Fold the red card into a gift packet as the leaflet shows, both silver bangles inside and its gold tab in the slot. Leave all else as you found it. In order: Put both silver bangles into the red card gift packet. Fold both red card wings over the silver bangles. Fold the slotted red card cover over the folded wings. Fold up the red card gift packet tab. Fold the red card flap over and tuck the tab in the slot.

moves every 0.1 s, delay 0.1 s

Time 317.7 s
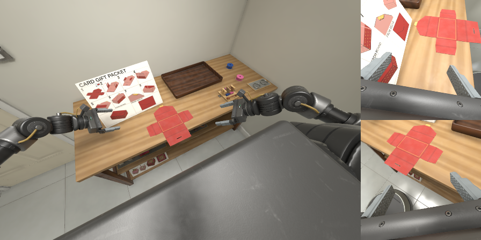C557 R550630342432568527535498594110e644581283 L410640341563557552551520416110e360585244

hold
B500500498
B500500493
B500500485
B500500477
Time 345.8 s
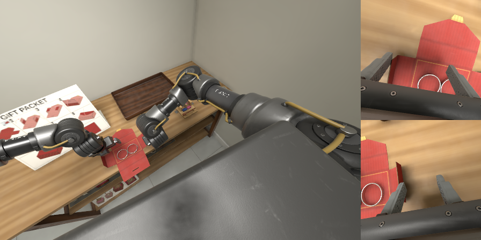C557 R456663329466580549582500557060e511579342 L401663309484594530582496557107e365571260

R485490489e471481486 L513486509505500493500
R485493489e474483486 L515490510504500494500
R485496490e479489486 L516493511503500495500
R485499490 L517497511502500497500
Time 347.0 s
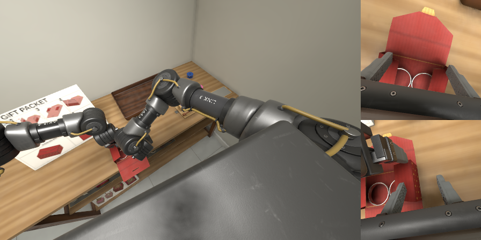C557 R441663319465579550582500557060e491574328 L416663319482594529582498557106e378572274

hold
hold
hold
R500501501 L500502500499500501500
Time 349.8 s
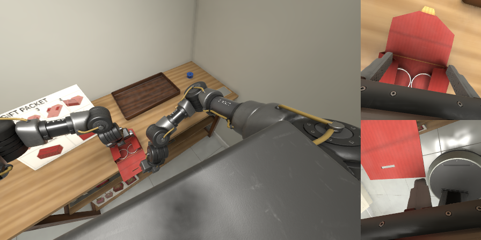C557 R457678281466592483577538551000e519595339 L417664320480594528582501557106e381572278

hold
hold
hold
hold
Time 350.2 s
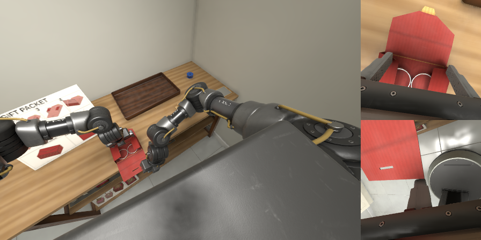C557 R457678281466592483577538551000e520595339 L417664320479594528582501557106e381572278

R499499500
R499499499
hold
hold
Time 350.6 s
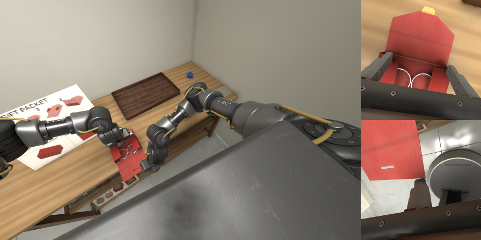C557 R457678281466592483577538551000e519595339 L417664320479594528582501557106e381572278

hold
R497501505
R495501509
R496500507 L499503499
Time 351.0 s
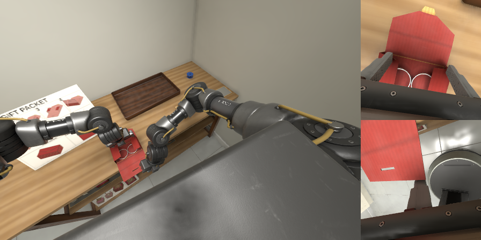C557 R456678282466592483577538551000e519595339 L417664320479594528582501557106e381572278

R498498503
R498496502
R498494502
R498491503
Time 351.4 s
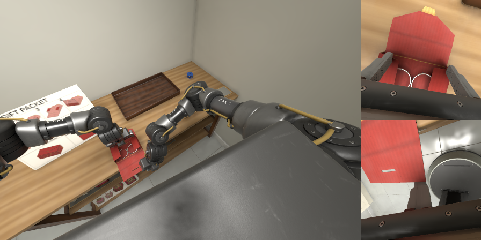C557 R456677283466592483577538551000e519594340 L416664320479594528582501557106e381572278

R498488503
R497484505
R496481506e494482506
R494480508501501501500
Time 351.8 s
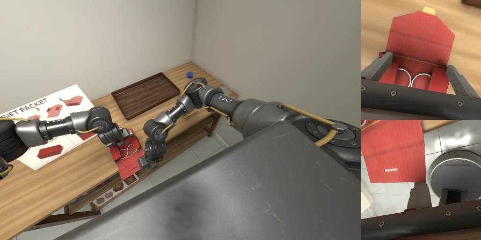C557 R455672284466592483577538551000e518591341 L416664320479594528582501558106e381572278

R493481510502501501500
R493485511503501502500
R493489511504501504500
R492491512505501506500
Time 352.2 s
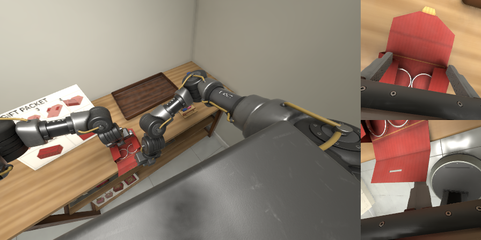C557 R453664287464592486577538551000e517584343 L416664320479594528582501558106e381572278

R491492513506501508500
R490491515506501511500
R489490517506500513500
R489489518505499514500
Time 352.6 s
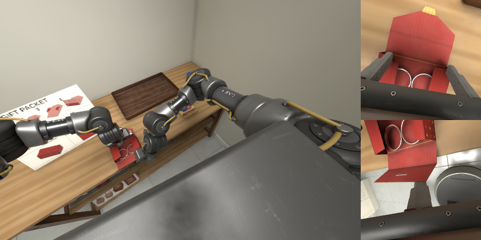C557 R449661293452587494572544554000e520583345 L417664320479594528582501558106e381572278

R489489518504498515500
R489491519503498514500
R489494519501498512500
R488497519500498510500
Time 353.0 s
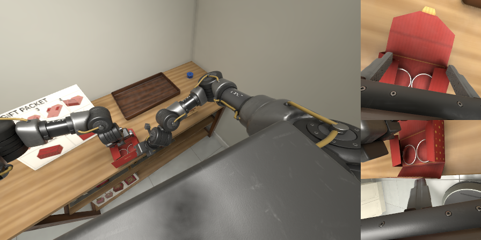C557 R445657300437577496562553558000e533588348 L416664320479594528582501558106e381572277

R488499520500498509500e517505501
R488502519e507501501
R489504518
R489506516
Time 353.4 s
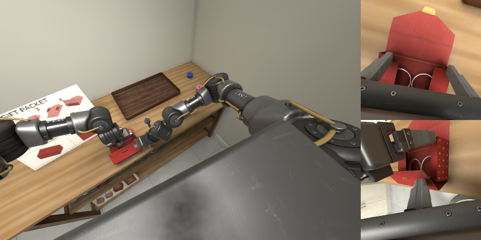C557 R440656308428569495553560560000e540590348 L416664320479594528582501558106e381572278

R491508514
R494508511
R497508508
R498507505
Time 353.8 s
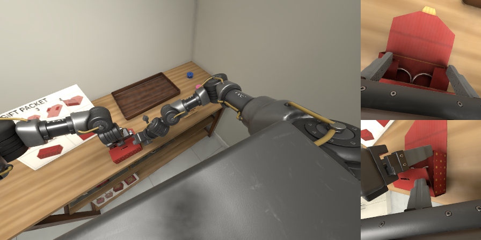C557 R436659314428569494553560559000e539591348 L417664320479594528582501558106e381572278

R499507504
R499506503
R499506501
hold
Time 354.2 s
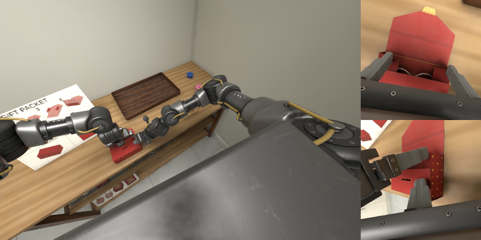C557 R435662315428569494553560559000e539592347 L416664320479594528582501558106e381572278

hold
R500503500 L496496505499501499492
L492491512498501499473
L485493522498501499500
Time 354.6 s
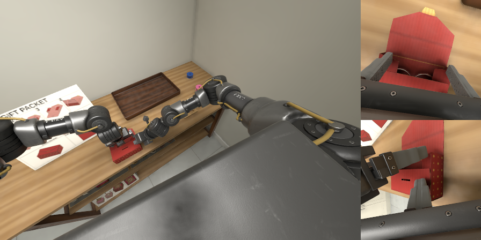C557 R435662315428569495553560559000e539592347 L416663320480594527582501557106e381572277

R500503500 L481500527497501498461
L478506528497501497500
L478509529497501497469
L478510529497501498500
